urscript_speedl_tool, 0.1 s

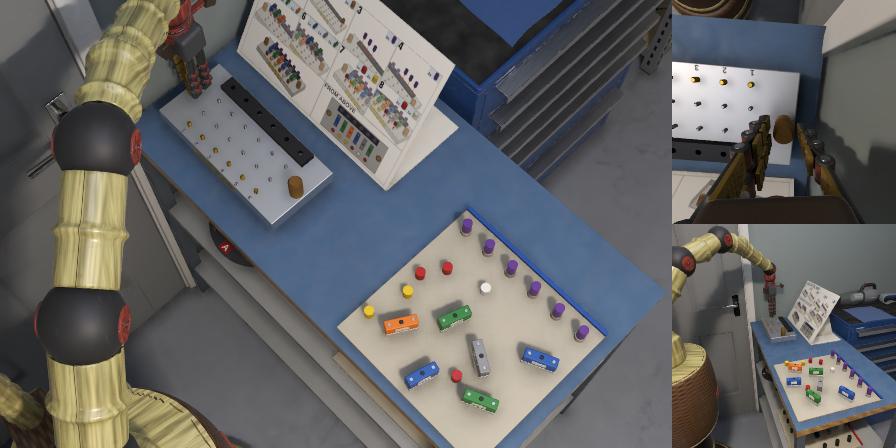R -312 1575 980, 0 100 0, -77 0 64, 34. Camera 1658, -3 92 40, 100 3 0

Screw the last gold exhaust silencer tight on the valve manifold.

speedl(in_tool([-0.002, 0.001, -0.004, 0.01, 0.01, -0.03]), a=5)
rq_move(188)
